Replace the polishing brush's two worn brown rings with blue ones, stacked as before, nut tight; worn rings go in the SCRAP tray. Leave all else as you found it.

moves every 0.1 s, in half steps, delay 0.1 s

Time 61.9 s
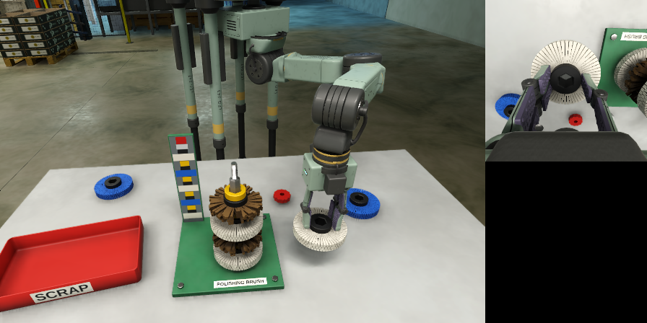C534 R539612364500600500400500491046e577559445

R507582501
R503566501
R500542500
R498522501
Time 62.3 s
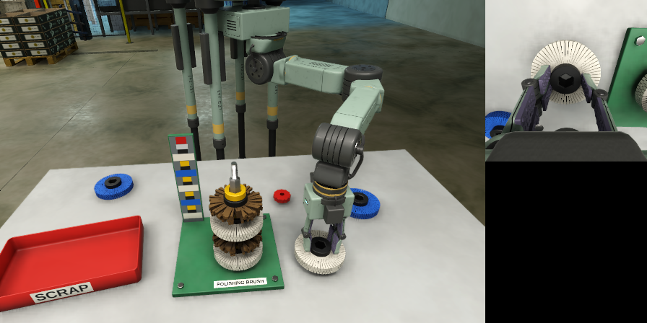C534 R540629364500600500400500491046e579568445

R500508500
R502504499500500500517
R500502500
R500502500
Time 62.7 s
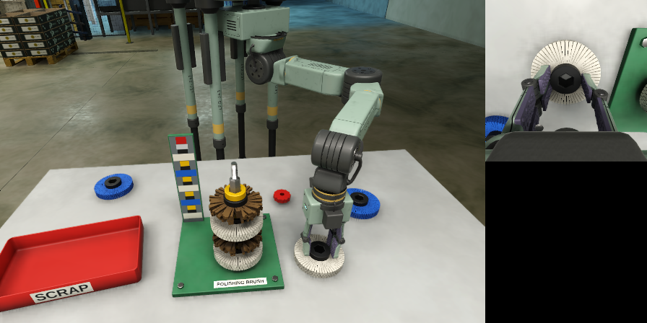C534 R540631363500600500400500491048e579569445

hold
hold
hold
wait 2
R500488500
